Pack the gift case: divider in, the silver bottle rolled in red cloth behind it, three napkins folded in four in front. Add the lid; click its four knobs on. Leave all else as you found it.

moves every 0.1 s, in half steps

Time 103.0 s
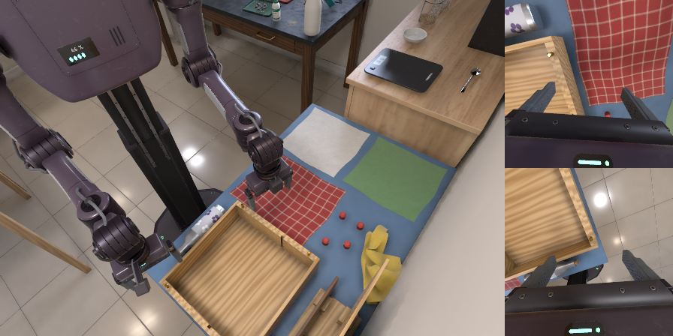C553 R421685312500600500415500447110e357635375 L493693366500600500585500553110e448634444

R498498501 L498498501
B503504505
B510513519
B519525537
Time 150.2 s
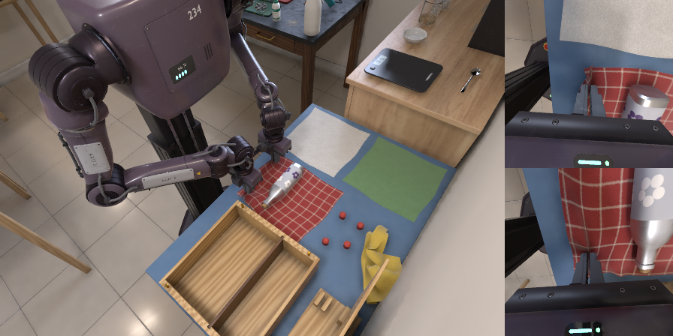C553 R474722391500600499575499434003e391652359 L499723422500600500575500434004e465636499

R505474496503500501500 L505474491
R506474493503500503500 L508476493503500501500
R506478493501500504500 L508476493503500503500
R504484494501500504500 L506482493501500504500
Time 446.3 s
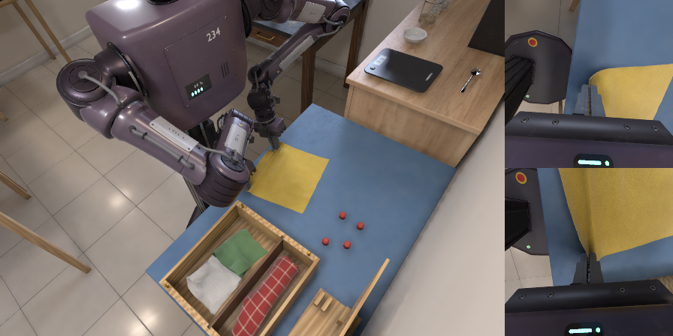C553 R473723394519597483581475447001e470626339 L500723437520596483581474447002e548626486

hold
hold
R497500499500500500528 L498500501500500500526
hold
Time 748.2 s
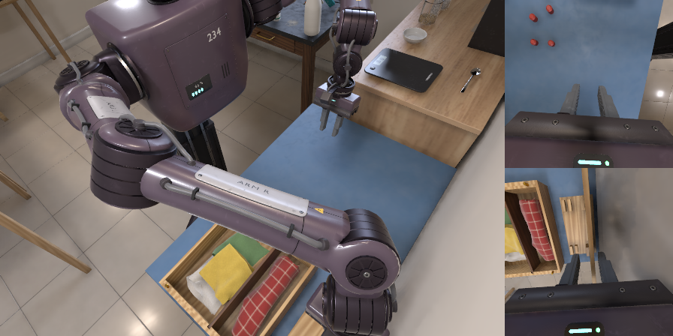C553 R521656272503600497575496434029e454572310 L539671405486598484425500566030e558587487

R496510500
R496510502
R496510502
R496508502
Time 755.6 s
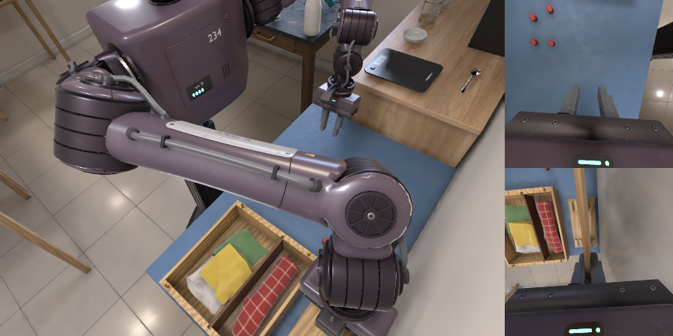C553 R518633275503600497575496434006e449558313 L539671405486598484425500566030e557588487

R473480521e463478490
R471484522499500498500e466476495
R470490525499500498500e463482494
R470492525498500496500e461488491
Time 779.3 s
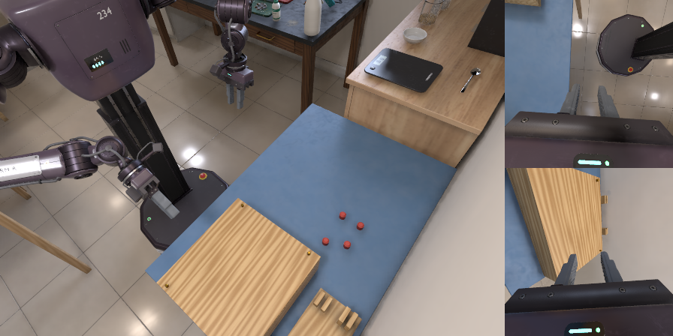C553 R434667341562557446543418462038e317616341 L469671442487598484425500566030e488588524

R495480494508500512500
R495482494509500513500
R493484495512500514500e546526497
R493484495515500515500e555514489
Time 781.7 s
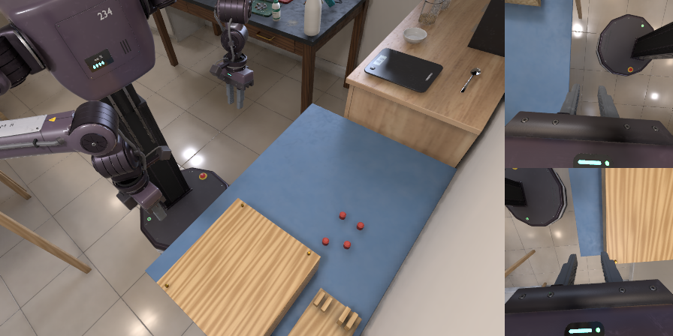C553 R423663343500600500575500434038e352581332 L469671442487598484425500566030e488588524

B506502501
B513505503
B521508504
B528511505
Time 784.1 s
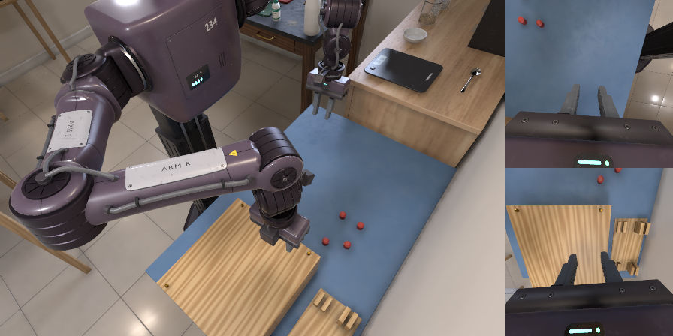C553 R499663319500600500581500441038e429581302 L536671421488598483419501559030e548588505

hold
hold
hold
hold
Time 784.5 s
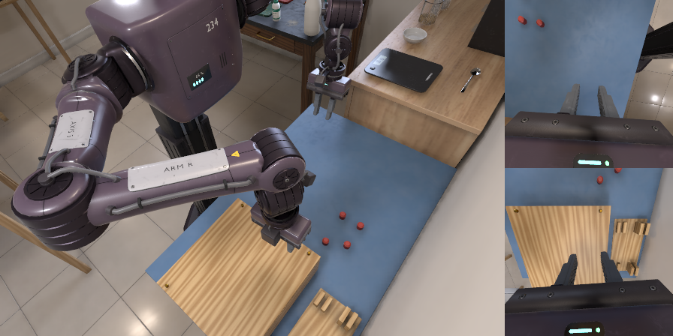C553 R499663319500600500581500441038e429581302 L536671421488598483419500559030e548588505

R504504505
R511512511e522494506
R523524519500502500500e535482512
R532530526500504500503e548480517
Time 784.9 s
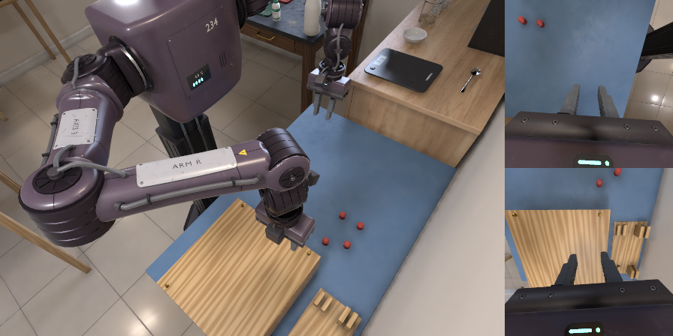C553 R502666321500600500580500440038e433579304 L536671421488598483419500559030e548588505

R534534531500504500500e557482522
R537536532e557496522
R539538532500504500500e557514522
R539538532
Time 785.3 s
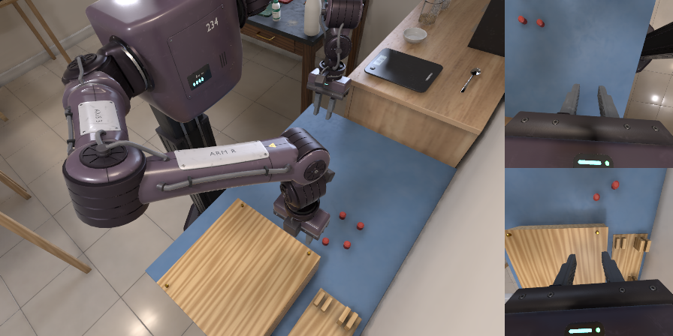C553 R511675328499600500578500438041e445579308 L536671422488598483419500559030e548588505

R539538532501504497500
R536538530
R536538530499504498500
R536540529
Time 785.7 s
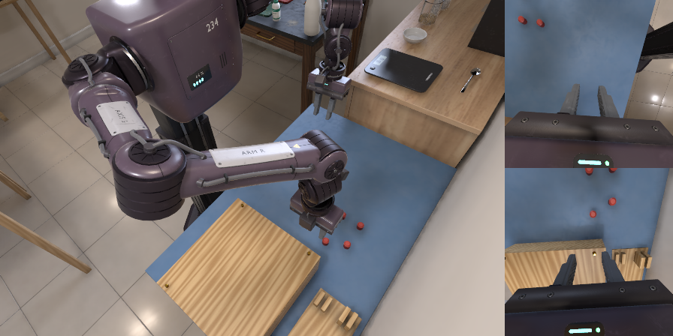C553 R521684335500600500577500436041e456585313 L536671421488598483419500559030e548588505

R532544526500502500500
R529548523500502500500
R526552522
R523554519499502498500
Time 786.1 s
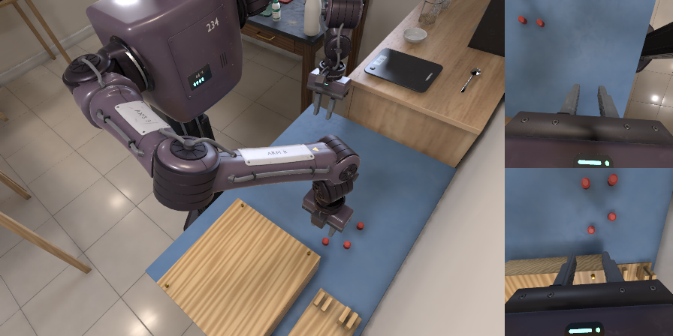C553 R528695340499600500576500435041e464592320 L536671422488598483419500559030e548588505

R516556513
R510558509e525536529
R504558505e520532527
R501552502
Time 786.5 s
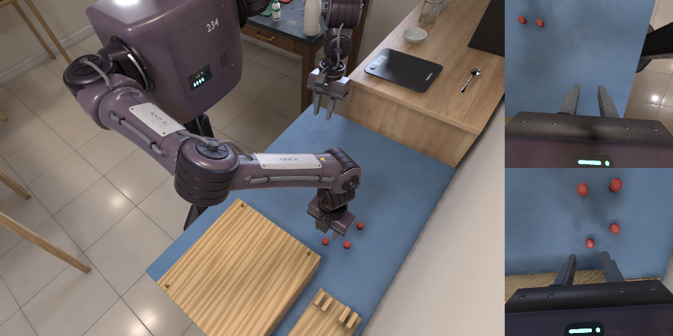C553 R531708343500600500575500434041e469600326 L536671422488598483419500559030e548588505

R498540501
R497526499
R498510501
hold
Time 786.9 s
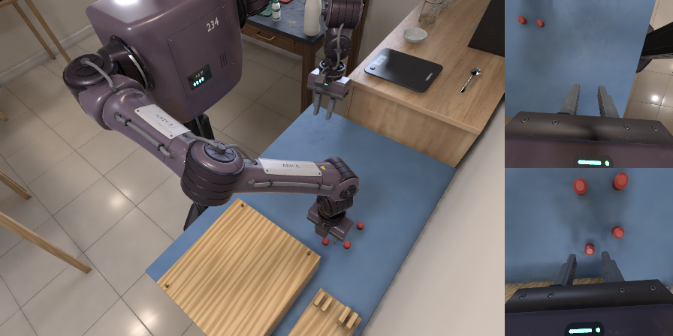C553 R532715342500600500575500434041e470605328 L536671421488598483419500559030e548588505

hold
hold
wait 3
R497502499
R497508499500500500494
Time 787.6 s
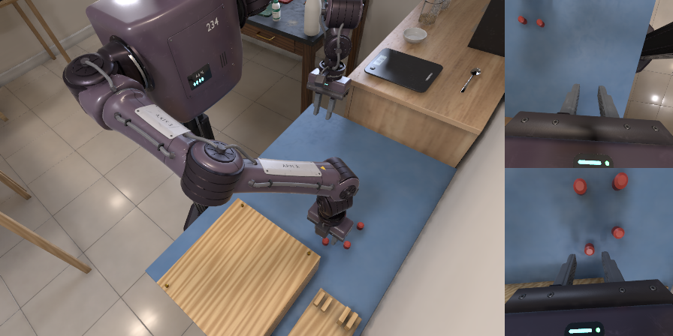C553 R532715342500600500575500434041e470605328 L536671422488598483419500559030e548588505

R498514501
R500520500500500500492
R500524500
R498524501
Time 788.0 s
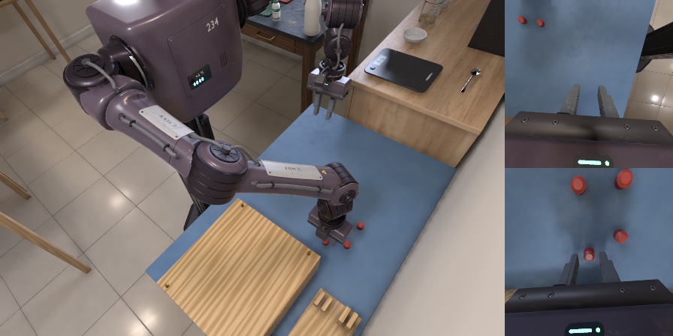C553 R532719343500600500575500434034e471608331 L536671422488598483419500559030e548588505

R497522499
R496522500
R496516502
R498508501
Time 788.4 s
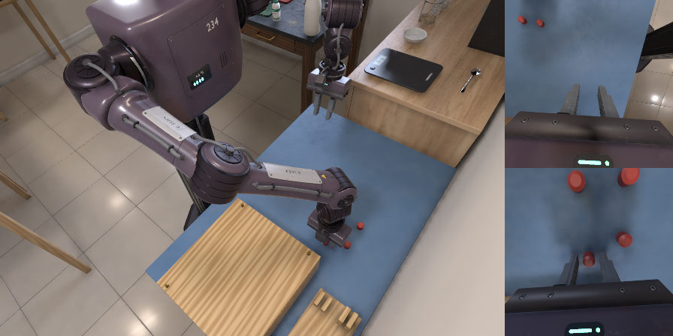C553 R532724343500600500575500434033e472611333 L536671421488598483419500559030e548588505

hold
R497500499
R497500499500500500466
hold
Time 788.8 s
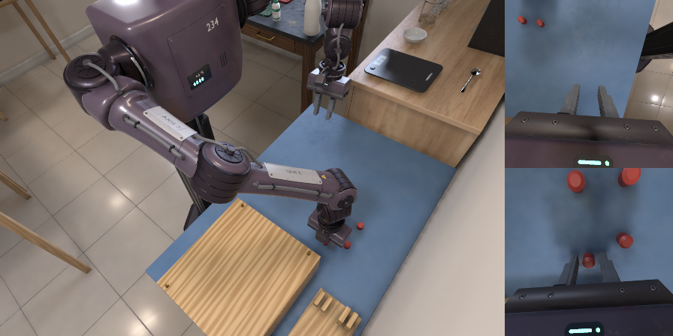C553 R532725343500600500575500434033e472612333 L536671421488598483419500559030e548588505

hold
hold
hold
hold
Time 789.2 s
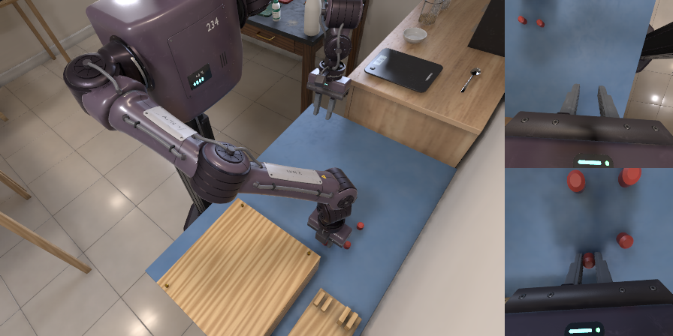C553 R532725343500600500575500434019e472612333 L536671422488598483419500559030e548588505

hold
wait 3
R496488500
R496476500
R497460499
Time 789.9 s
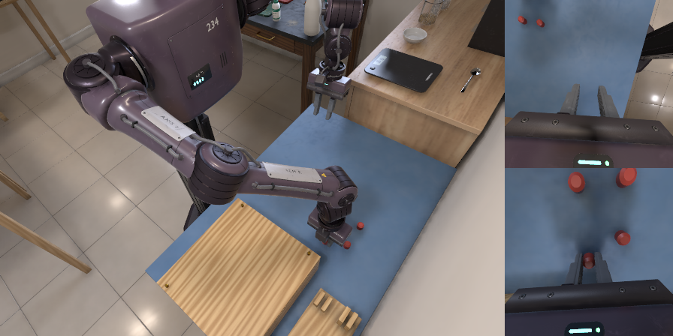C553 R532722343500600500575500434018e471610332 L536671421488598483419500559030e548588505

R496446502
R496438500
R496434500e495456483 L499500498500500500503
R491436495e491454482 L503502492502502499500
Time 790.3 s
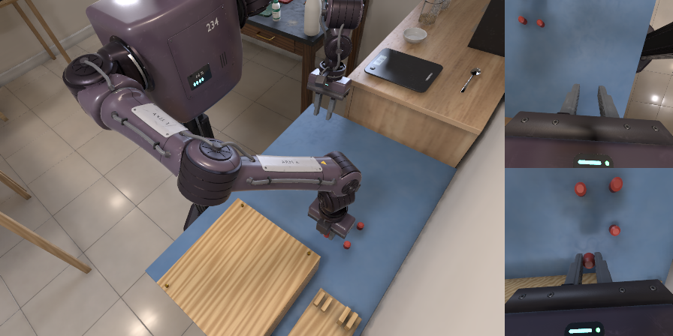C553 R532708342500600500575500434018e470602327 L537671421488598483419500559030e548588505

R487438490 L507504484502502499508
R482440483 L511506478504502498500
R478442479 L513508475504504498511
R474448474 L516508470504504498500
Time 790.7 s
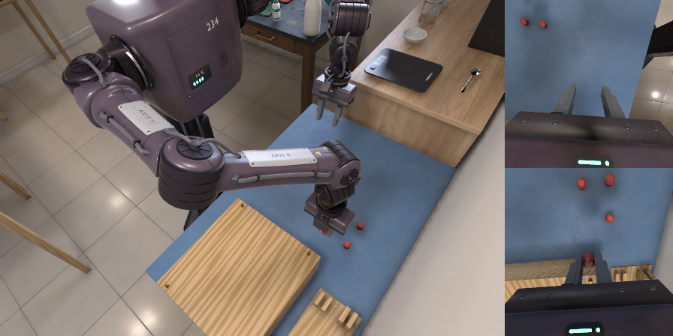C553 R529696339500600500575500434018e465593321 L539673417488598486421499561042e553585498

R470458469 L515508468503504497500
R463474463 L515510463503502497500
R459486458 L516512459503500497500
R455492454 L515514457503502497500
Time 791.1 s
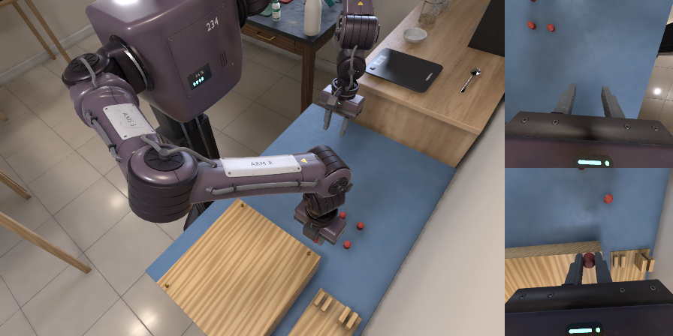C553 R522690331500600500575500434018e457589314 L543675409490599488422499562042e558583486

R454494452e458486472 L515514457503502497500
R452496453e460490477 L515514457503502497500
R452496453e459492478 L513514458
R454494452e457492481 L515514457503500497500e512494439
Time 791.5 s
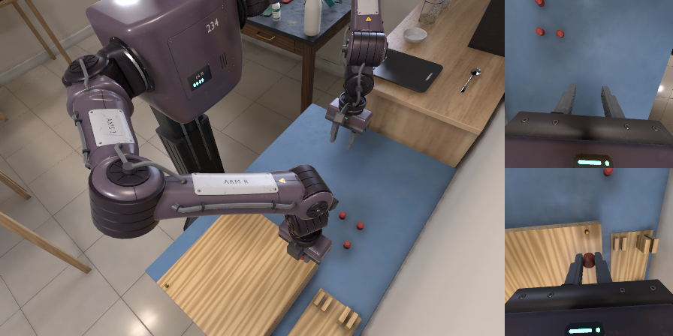C553 R511689319500600500575500434018e446586308 L548679398491599491423499563042e562582473

R455494454e457494481 L515512457502500495500
R454496452e458494483 L515512457502502495500
R454496452e462494487 L516514459503502497500
R455496454e461492488 L515516457503502497500
